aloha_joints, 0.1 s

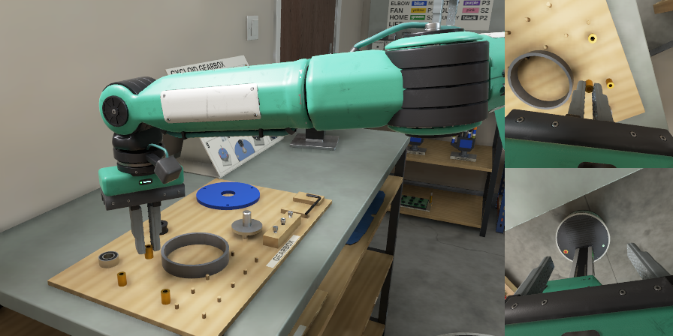R joints 142 42 -100 125 -44 89 -100, 346 -137 378, 0 1 -100, 0 -100 -1, 110. L joints 107 86 -115 72 -86 82 -40, 468 762 74, 0 0 -100, 43 90 0, 11. Torso joints 618. Base. Camera -23 1126 403, 59 -74 -33, -78 -62 0
[1.864, 1.503, -2.011, 1.257, -1.510, 1.437, -0.699, 0.10, 2.482, 0.733, -1.745, 2.183, -0.767, 1.561, -1.752, 1.00, 0.618, 0.000, 0.000, 0.000]

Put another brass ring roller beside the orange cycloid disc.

[1.863, 1.507, -1.976, 1.401, -1.536, 1.464, -0.574, 0.00, 2.481, 0.733, -1.745, 2.183, -0.767, 1.561, -1.752, 1.00, 0.618, 0.000, 0.000, 0.000]
